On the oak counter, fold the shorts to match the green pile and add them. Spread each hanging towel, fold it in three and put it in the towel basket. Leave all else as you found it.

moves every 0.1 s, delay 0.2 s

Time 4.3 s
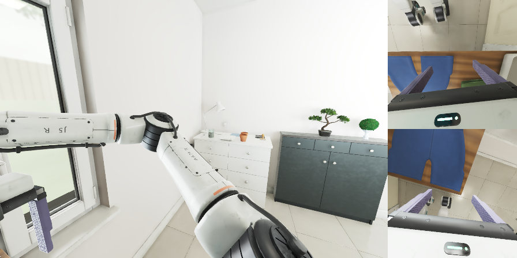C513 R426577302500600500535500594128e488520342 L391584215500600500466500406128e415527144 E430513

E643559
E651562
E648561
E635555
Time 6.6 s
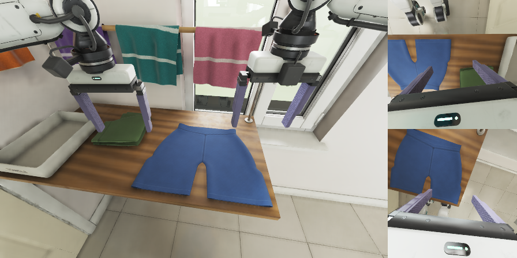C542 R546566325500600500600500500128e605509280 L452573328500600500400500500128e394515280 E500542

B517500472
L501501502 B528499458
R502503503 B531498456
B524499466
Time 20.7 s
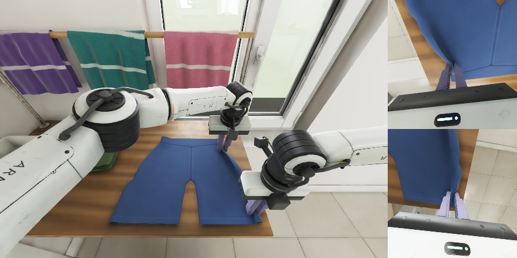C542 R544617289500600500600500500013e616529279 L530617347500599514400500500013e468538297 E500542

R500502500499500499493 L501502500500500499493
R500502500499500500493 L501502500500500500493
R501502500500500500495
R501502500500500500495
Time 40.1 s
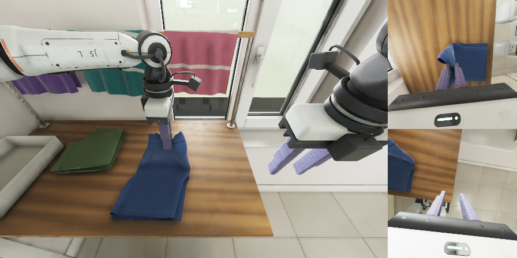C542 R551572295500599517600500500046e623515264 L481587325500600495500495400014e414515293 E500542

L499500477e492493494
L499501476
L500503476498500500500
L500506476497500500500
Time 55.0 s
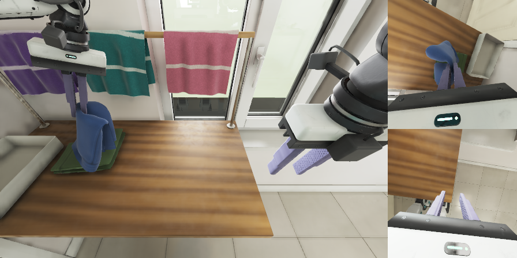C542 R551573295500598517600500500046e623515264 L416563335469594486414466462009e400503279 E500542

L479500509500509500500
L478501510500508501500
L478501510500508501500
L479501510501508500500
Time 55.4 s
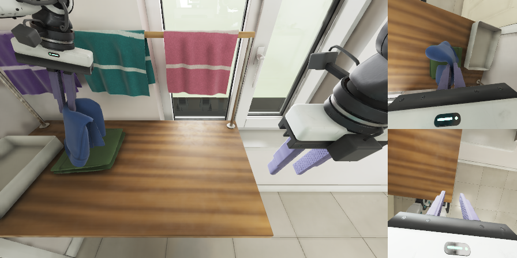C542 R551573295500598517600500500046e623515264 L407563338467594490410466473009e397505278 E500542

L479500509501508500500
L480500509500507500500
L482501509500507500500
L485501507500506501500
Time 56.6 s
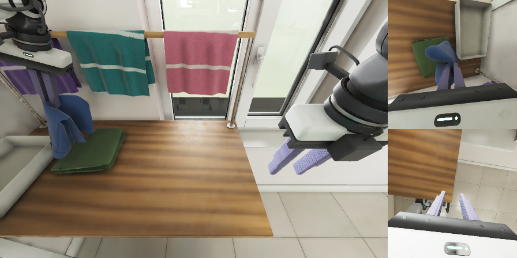C542 R551573295500598517600500500046e623515264 L391564345466594497406466491009e392508276 E500542

hold
hold
hold
hold
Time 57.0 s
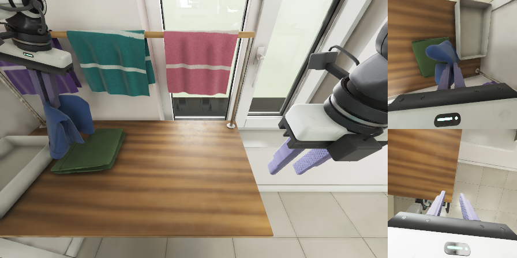C542 R551573295500598517600500500046e623515264 L391564345466594497406466491009e392508276 E500542

hold
hold
hold
hold
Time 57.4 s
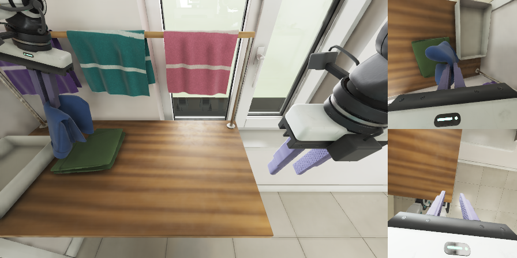C542 R551573295500598517600500500046e623515264 L391564345466594497406466491009e392508276 E500542

hold
hold
hold
hold
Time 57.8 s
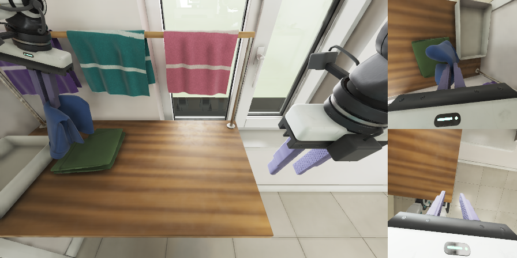C542 R551573295500598517600500500046e623515264 L391564345466594497406466491009e392508276 E500542

hold
hold
hold
hold
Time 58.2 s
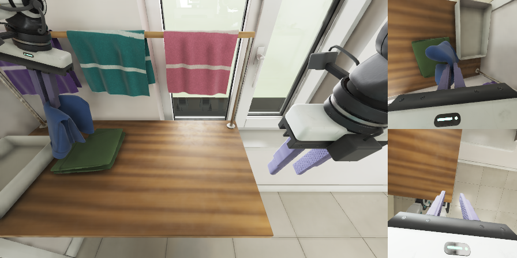C542 R551573295500598517600500500046e623515264 L392564345466594497406466491009e392508276 E500542

hold
hold
hold
hold
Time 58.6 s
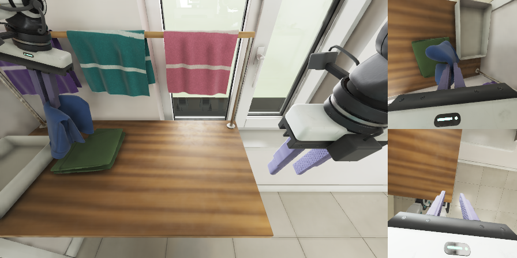C542 R551573295500598517600500500046e623515264 L392564345466594497406466491009e392508276 E500542

hold
hold
hold
hold
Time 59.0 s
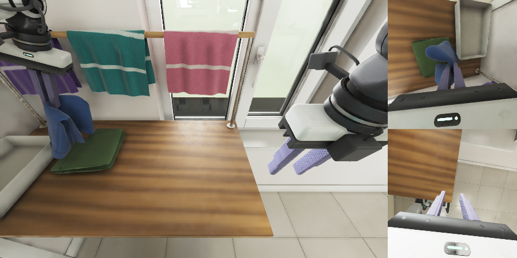C542 R551573295500598517600500500046e623515264 L391564345466594497406466491009e392508276 E500542

hold
L499502501499500502500
L497504501499500504500e504497502
L495507501500500506500
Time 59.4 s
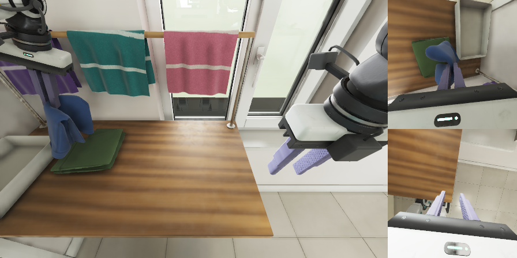C542 R551573295500598517600500500046e623515265 L391564346465594497407465491009e393508277 E500542

L494510501500501507500
L494513501499500508500
L494514501499500509500
L495513501499500508500
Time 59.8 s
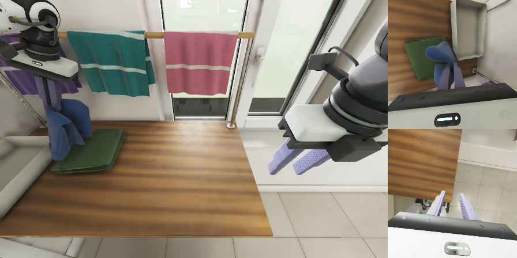C542 R551573295500599517600500500046e623515264 L388570346454589495412453492009e394508278 E500542

L496513501500500506500
L499514500500500504500
L502514500500500503500
L505516500500500503500
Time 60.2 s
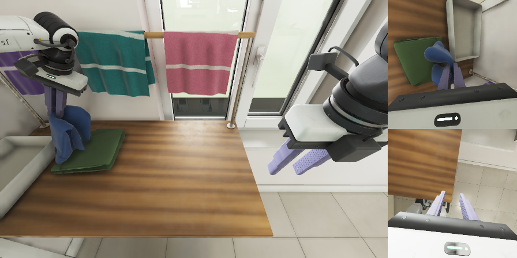C542 R551573295500598517600500500046e623515264 L387575346447585495416447492009e396511280 E500542

L506517500499500503500
L507517501
L509517501500500502500
L508515500
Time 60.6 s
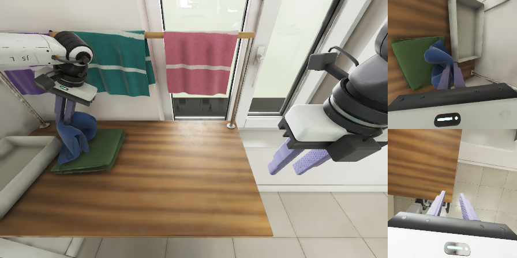C542 R551573295500598517600500500046e623515264 L390583347444582494418443492009e398513283 E500542

L507513500500500501500
L506509501
L504506501
L502503500500500500500
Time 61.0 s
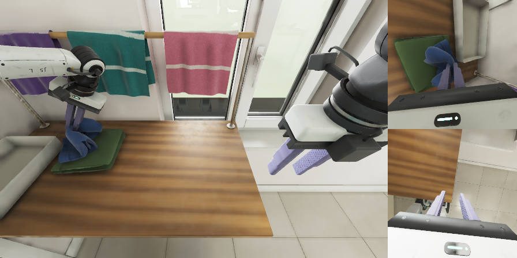C542 R551573295500598517600500500046e623515264 L393589347442581494419442492009e400516285 E500542

hold
hold
hold
L502501500
L505502500
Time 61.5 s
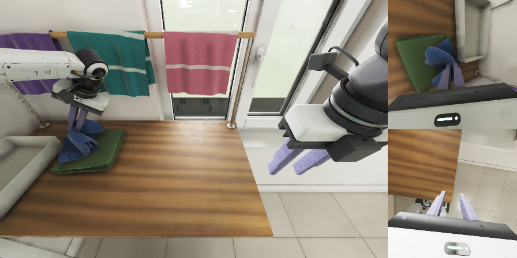C542 R551573295500598517600500500046e623515265 L394589347442581494419442492009e400516286 E500542

L510504501500500499500
L514506501500500498500
L516507501500500497500
L516508501500500497500
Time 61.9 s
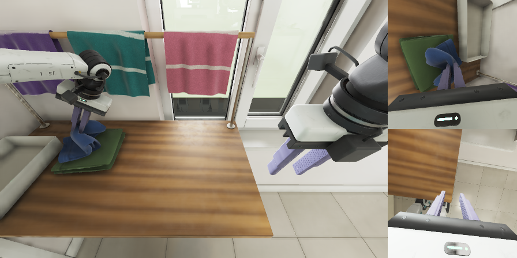C542 R551573295500598517600500500046e623515265 L398591347443582494418443492009e401517287 E500542

L516509501501500497500
L515509501501500497500
L514509501500500496500
L513509501500500495500
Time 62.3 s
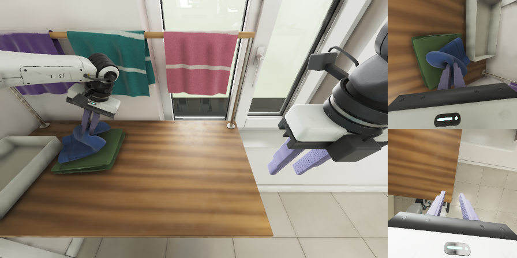C542 R551573295500598517600500500046e623515265 L405595347447584495416446492009e403518289 E500542

L512510501501500495500
L512510501501500494500
L511511500500500494500
L510511501500500494500
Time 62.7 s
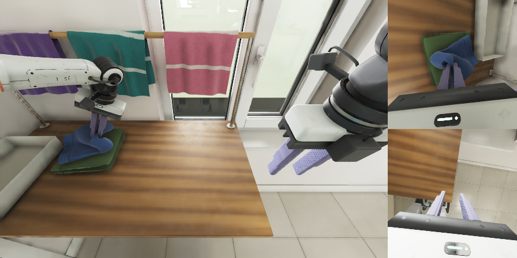C542 R551573295500598517600500500046e623515265 L411599348454589496412454491009e403520289 E500542

L509510501501500494500e497501498
L507509500501500493500
L506508500501500493500
L505508501501500492500
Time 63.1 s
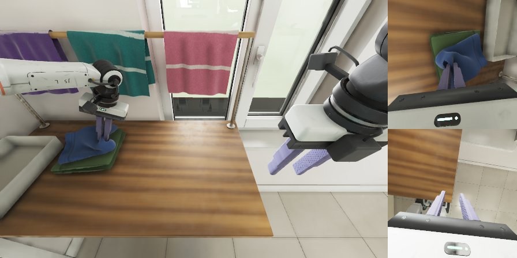C542 R551573295500598517600500500046e623515265 L414604348463593496408463491009e402521289 E500542

L504508501501500492500
L504508500501500492500
L503507500500500494500
L503506500500500496500
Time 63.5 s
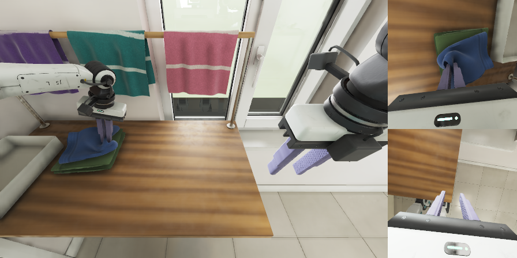C542 R551573295500598517600500500046e623515265 L416606349472596498404472490009e398523287 E500542

L503505499500500497500
L502504499
hold
hold
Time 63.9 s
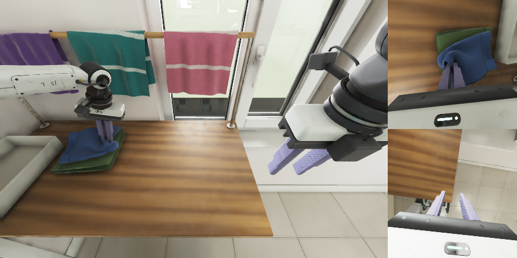C542 R551573295500598517600500500046e623515265 L416607349475597498404475490009e397524286 E500542

L501502499500501497500
L500499499500501495500
L499496499500501492500
L498492498500502490500
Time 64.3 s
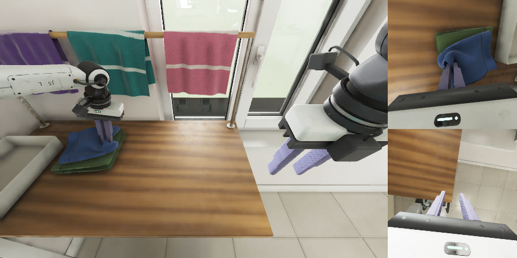C542 R551573295500598517600500500046e623515265 L416606349479598498403478491009e396524285 E500542

L497488498501502489500
L496487498501502489500
L496487498501502489500
L497488498501502490500
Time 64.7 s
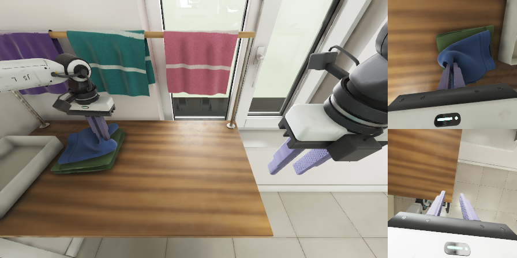C542 R551573295500598517600500500046e623515265 L415601348494600500400494494009e389524279 E500542

L498491498500502493500
L498494499500501495500
L499497500
hold
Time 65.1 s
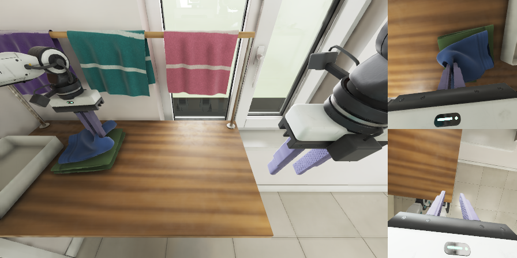C542 R551573295500598517600500500046e623515264 L414597347506600501400506497009e385525276 E500542

hold
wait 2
L500502501
L501505501500499501500
L502508502499498502500
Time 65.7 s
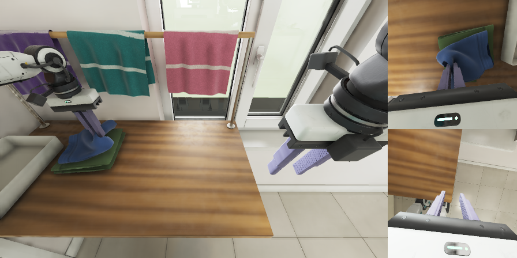C542 R551573295500598517600500500046e623515265 L413597347507600501400507497009e385525276 E500542

L502510503499497503500
L502512503500497503500
L503511502500498503500
L503509502500498502500
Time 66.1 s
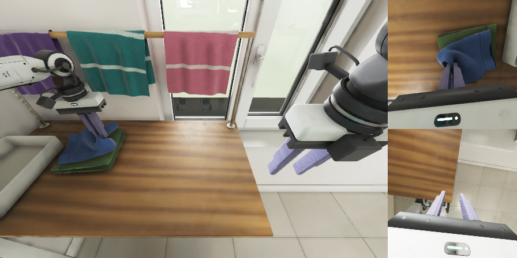C542 R551573295500598517600500500046e623515264 L414602348503600500400503493009e387526278 E500542

L503506502500498502510
L502503501500499501504
L502501501500500500516
L502501500
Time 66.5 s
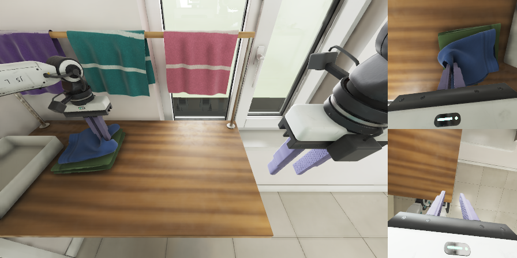C542 R551573295500598517600500500046e623515265 L416604349500600500400500490009e388526280 E500542

L503500500500500500524
hold
L502499500500500500534
L502500500
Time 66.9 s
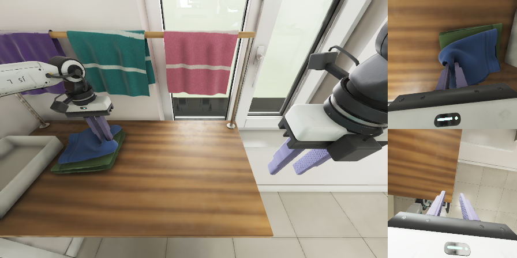C542 R551573295500598517600500500046e623515265 L416604349500600500400500490037e389526280 E500542

L502499500
L502496499
L502491499500500500503
L502486499500500501500
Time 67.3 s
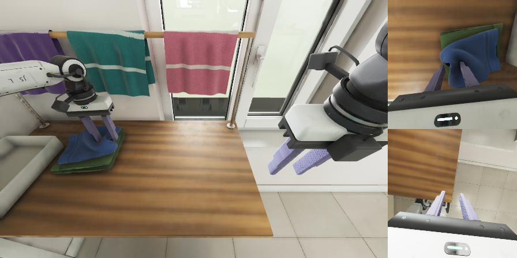C542 R551573295500599517600500500046e623515264 L417603349500600500400500490050e389526280 E500542

L502482498500500502500e503488500
L503481497500500502500
L504484496500500502500
L506488493500497502500
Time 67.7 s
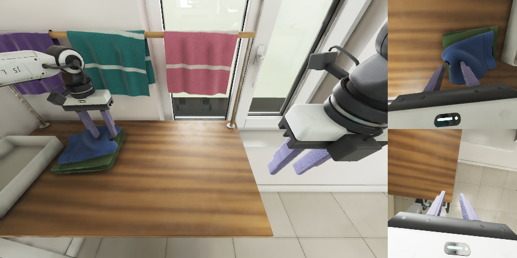C542 R551573295500598517600500500046e623515265 L418596348497600500401498490053e390522280 E500542

L508489491501494502503
L511490486503490503500
L514491483504486503500
L514493482504485503500
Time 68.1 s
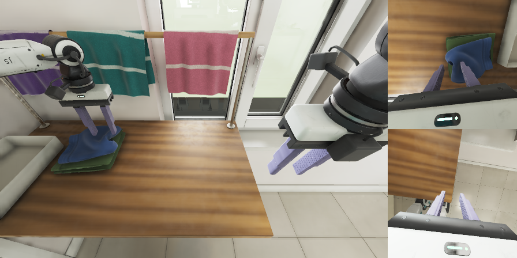C542 R551573295500599517600500500046e623515265 L423590343493600503403494478056e389518278 E500542

L513494483504486502500
L511495487503489501500
L507497491502492501500
L504498496
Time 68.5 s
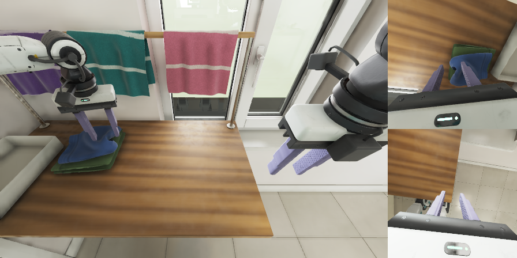C542 R551573295500599517600500500046e623515265 L428588337489599507408493461056e387515275 E500542

L501500499
hold
hold
L500500499500499500500
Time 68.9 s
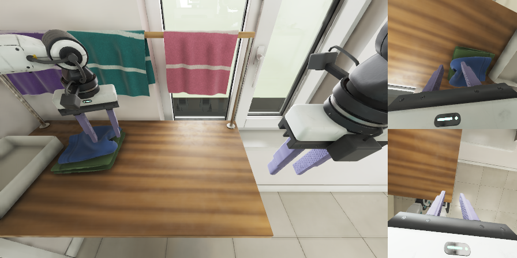C542 R551573295500599517600500500046e623515265 L429588336488599507410492458056e387515275 E500542

L499500499501497500497
L499500498503496500500
L499501497504494499500
L498501497505492499497
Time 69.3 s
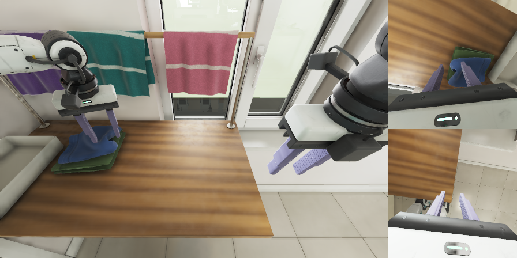C542 R551573295500598517600500500046e623515264 L429588335488599510412494453053e386515274 E500542

L497501497506491499500e492499490
L496502495507490499500
L496502495508488499497
L496502495508487498500
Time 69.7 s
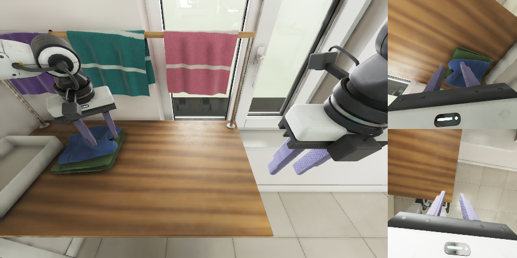C542 R551573295500599517600500500046e623515264 L427588333488598516419499442052e383515269 E500542

L496502495508487498500
L495502495508487498500
L495502495509486498500
L495503495509486498500
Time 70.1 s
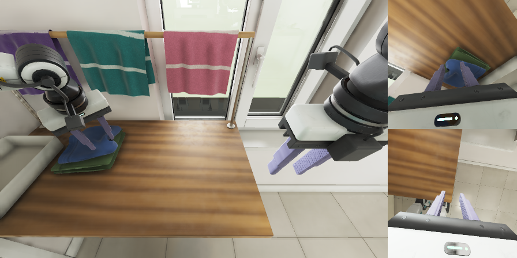C542 R551573295500599517600500500046e623515264 L425589331486595526432510427049e378517264 E500542

L495503495509487498496e493502490
L495502496509487497500
L495502496508488497495
L495503497507489498500
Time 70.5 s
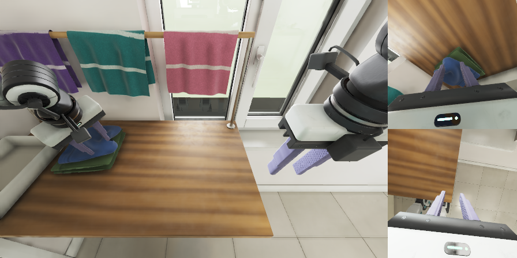C542 R551573295500598517600500500046e623515265 L423590329483591537449524417045e375519260 E500542

L495503498507489497500
L496503499507490497500
L497504499508491496500
L497505499509490495500
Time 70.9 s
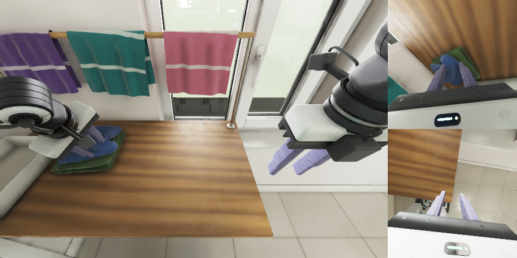C542 R551573295500599517600500500046e623515265 L421592328480587545467537413044e373521257 E500542

L496505500509489495500
L496506500510489494500
L496507500511489494500
L496507500511489494500
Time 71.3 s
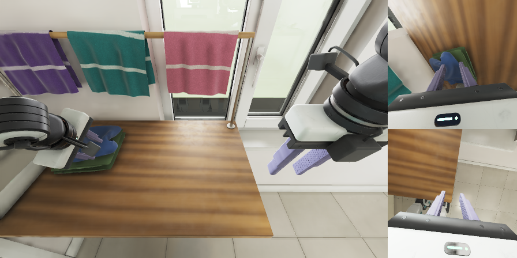C542 R551573295500599517600500500046e623515264 L419595328479581554485552416044e370526254 E500542

L497507500511490493500
L497506500511490493500
L496506500511490493500
L496507501510491494500
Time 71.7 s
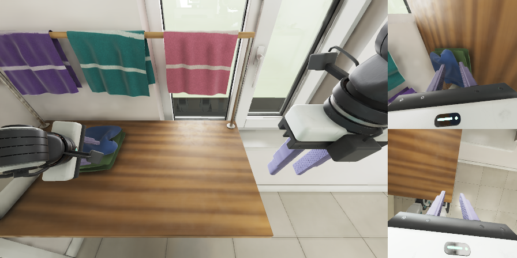C542 R551573295500598517600500500046e623515265 L418597328478574563502565424044e369531251 E500542

L497507500509492495500
L497507500508493496500
L497507500506495496500
L497506500504496497500
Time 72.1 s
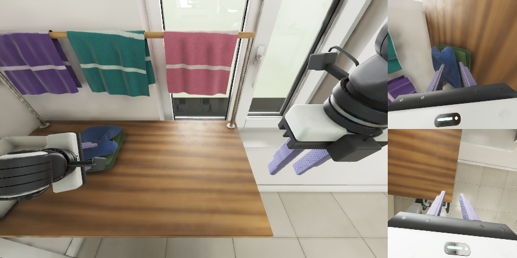C542 R551573295500598517600500500046e623515264 L416600328475567570517574435044e368534250 E500542

L497505500
L498505502501499500500
L498505503
L498505505
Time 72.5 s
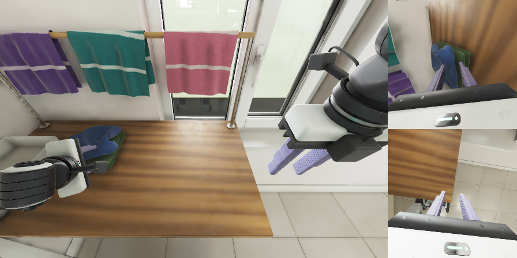C542 R551573295500598517600500500046e623515265 L415603328474564572522577439044e368536250 E500542

L498505507
L498504508
L497503509
L496503510
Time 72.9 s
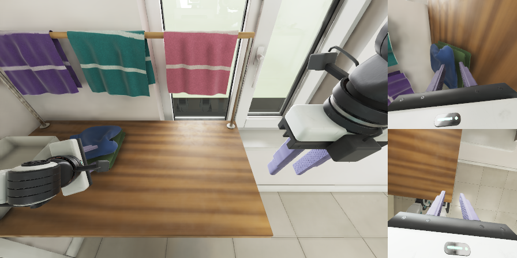C542 R551573295500598517600500500046e623515265 L414604331474564572522576439044e368536252 E500542

L496503511
L496503510
L495503509500500500500
L496503507
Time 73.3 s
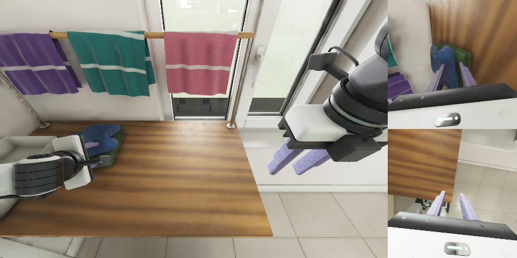C542 R551573295500598517600500500046e623515265 L413604335474564572522577439044e369536253 E500542

L497502505
hold
L498502502
hold
